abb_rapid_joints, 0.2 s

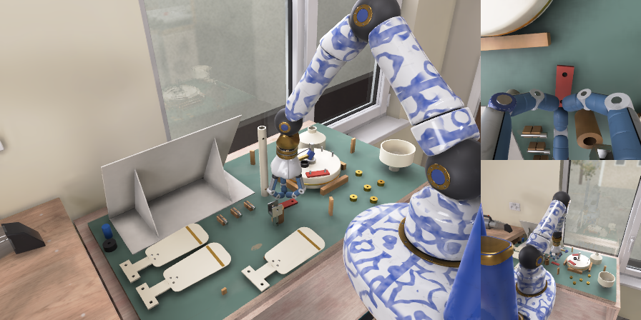R joints 13 41 22 114 -31 27 -115, 491 43 62, 6 2 -100, -83 56 -4, 5, tips 0 -11 133, 9 5 132, -9 5 132. Torso joints 567. Base. Camera -172 625 733, 72 -47 -52, -58 -81 -8
MoveAbsJ [12.6,41.4,21.8,114.1,-31.1,26.7,-114.6], vmax, fine, tool0;
g_MoveTo 5.5;
Set_thumb [0.0,-11.1,132.5];
Set_index [9.2,5.4,132.2];
Set_middle [-9.0,5.2,132.3];
Set_torso [567.4];
Set_base [0.0,0.0,0.0];

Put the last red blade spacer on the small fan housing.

MoveAbsJ [14.9,41.7,25.0,112.7,-27.8,29.3,-115.6], vmax, fine, tool0;
g_MoveTo 13.5;
Set_thumb [0.0,-14.7,132.6];
Set_index [13.0,7.2,132.4];
Set_middle [-12.8,7.1,132.5];
